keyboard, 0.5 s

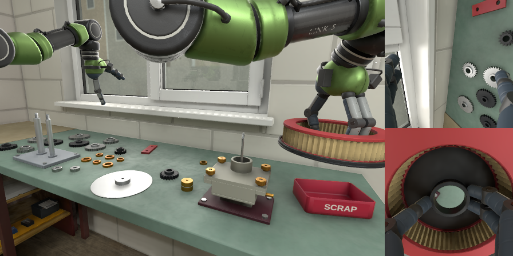R 275 103 401, -1 100 1, 26 1 -96, 46, tips 0 -31 145, 12 33 146, -12 32 146. L -347 27 915, 28 72 63, -32 69 -65, 126, tips 0 75 145, 12 -74 147, -12 -74 147. Base. Camera 315, 0 21 98, 100 -2 0

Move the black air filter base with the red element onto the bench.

R> d48 f91 s45 x14 L> d1
